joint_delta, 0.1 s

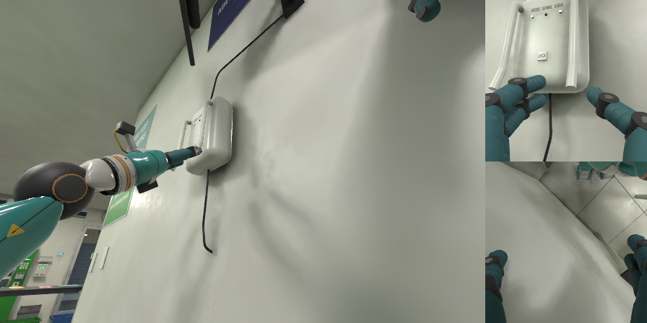R joints 169 -9 112 96 36 115 33, 262 -242 1370, 0 0 -100, 0 100 0, 126, tips 0 -75 146, 12 74 147, -12 74 147. L joints 51 20 1 113 -149 25 -85, 567 131 1382, 68 -41 60, -51 -86 -1, 44, tips 0 31 145, 12 -30 146, -12 -30 146. Torso joints 487. Camera 176 1 1156, 88 0 47, 1 -100 0

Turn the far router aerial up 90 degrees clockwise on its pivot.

L527488501485488513501492t500495500i500505500m500505500
